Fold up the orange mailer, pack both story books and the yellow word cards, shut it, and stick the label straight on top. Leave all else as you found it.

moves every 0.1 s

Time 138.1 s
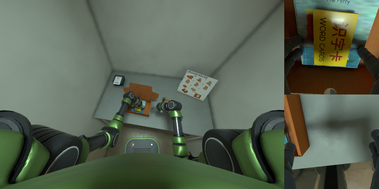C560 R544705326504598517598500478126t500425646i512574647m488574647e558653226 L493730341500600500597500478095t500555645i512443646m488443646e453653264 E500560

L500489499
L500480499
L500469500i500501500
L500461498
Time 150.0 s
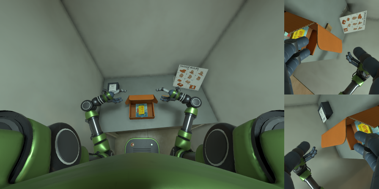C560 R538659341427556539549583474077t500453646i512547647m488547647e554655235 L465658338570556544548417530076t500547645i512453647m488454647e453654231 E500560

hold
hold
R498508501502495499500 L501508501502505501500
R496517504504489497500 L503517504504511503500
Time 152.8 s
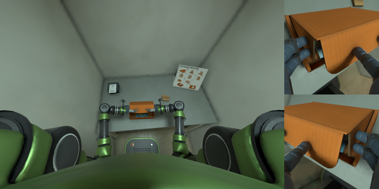C560 R523695326443574536580539546077t500453646i512548646m488545647e555654229 L481695324554574540583461459077t500547645i512452647m488455647e451653225 E500560

R495514491507503487500 L505514492506497514500i500504500
R495514493506504487500i500495501 L505514493505496514500
R495514493506504487500 L505514493505496514500t500501501i500505500
R496514493506504487500i500494500 L505514493505495513500
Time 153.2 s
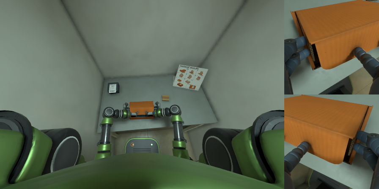C560 R522700323457579545587521545078t500453646i512549647m488546647e557652221 L482700322539579547590479461078t500547645i512451647m488454647e449651217 E500560

R496516494506506488500i500493500 L505515494505494512500i500506500
R495517495507508489500 L505516495506492511500t500499500i500503500m500501500
R495518495508510490500 L505518495507490510500t500494500i500505500m500504500
R496519494507510490500i500492500 L504519495506490510500t500494499
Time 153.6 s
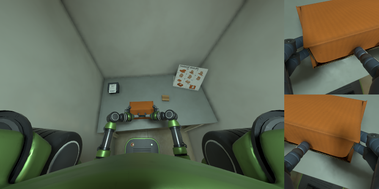C560 R521706321473580554592505538078t500452645i512549647m488546647e561650213 L483706320523580556595495468078t500547646i512450646m488455647e443648210 E500560

R497520494505508491500 L503520495504492509500t500493499i500507500m500505499
R497520494501505492500 L502520495501494508500t500493499i500509500m500506499
R498519495496502493500i500491500 L501519495496497507500t500493500m500506500
R499516496492500493500 L501516496491499506500t500495500
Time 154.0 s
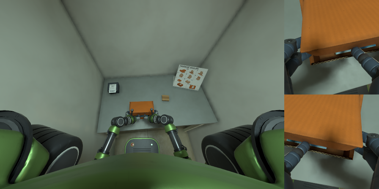C560 R521713319486581557595495531077t500453646i512548647m488546647e566649211 L484713318510581558597506475070t500542645i512452646m488459646e437648209 E500560

R499510497493500495500 L500509498492500504500t500498500i500506500m500502500
Ri500491500 Lt500500501i500505500m500500501
R499502499i500490500 Lt500501500i500504500m500499500
Lt500501500
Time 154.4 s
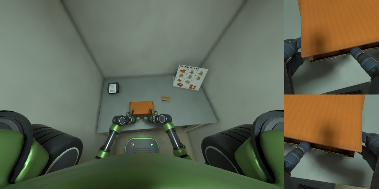C560 R521715318489584553595492532077t500453646i512547647m488546647e566649213 L484715317507585553596508475068t500541646i512453646m488460647e437649212 E500560

Li500503500m500499500
L501500501t500501500
Lt500501500
hold
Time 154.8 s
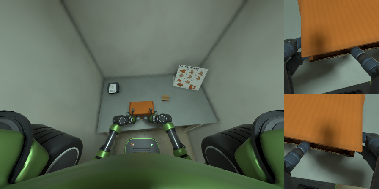C560 R521715318489584553595492532077t500453646i512547647m488546647e567649213 L484716317507585552596508475070t500542645i512452646m488459647e437649212 E500560

R500500499
R503498496i500490499 L500499499t500501500
R506495492 L499500497
R508485490 L499500497
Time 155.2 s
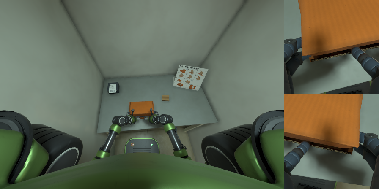C560 R522714317489584552595492532075t500453646i512543646m488546647e566649212 L483715316507585552596508475071t500543645i512453646m488458647e437648211 E500560

R508474490i500494500 L499500498
R505466493i500496500
R501464497499500500500i500499500
R497467503495502500500i500505500
